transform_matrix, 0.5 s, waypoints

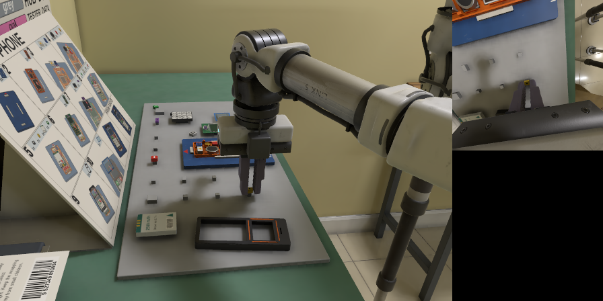R 581 7 32, 0 -1 -100, -100 0 0, 11. Camera 702 520 381, -13 -87 -47, -99 14 3
matrix: -0.001 -1.000 0.000 0.581 -1.000 0.001 -0.006 0.007 0.006 0.000 -1.000 0.032; gripper: 0.011

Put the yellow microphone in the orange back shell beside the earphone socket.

matrix: -0.001 -1.000 0.000 0.579 -1.000 0.001 -0.005 0.000 0.005 0.000 -1.000 0.047; gripper: 0.007
